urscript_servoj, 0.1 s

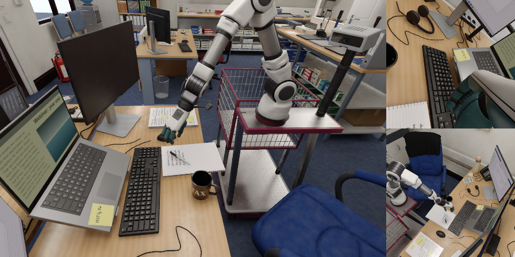R joints 85 26 18 122 -49 -1 13, 485 -611 171, -18 -12 -98, 77 -63 -7, 34, tips 15 23 124, 21 71 125, 4 72 125, -12 72 122. Camera 1135 -591 705, -80 7 -60, 6 100 4
servoj([1.4850, 0.4460, 0.3142, 2.1347, -0.8487, -0.0200, 0.2263])
rq_move(164)
set_thumb([0.015, 0.023, 0.124])
set_index([0.021, 0.071, 0.125])
set_middle([0.004, 0.072, 0.125])
set_ring([-0.012, 0.072, 0.122])

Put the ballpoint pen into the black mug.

servoj([1.5661, 0.5271, 0.3129, 2.1396, -1.0269, -0.1203, 0.3722])
set_thumb([0.015, 0.022, 0.124])
set_index([0.021, 0.072, 0.125])
set_ring([-0.012, 0.071, 0.122])
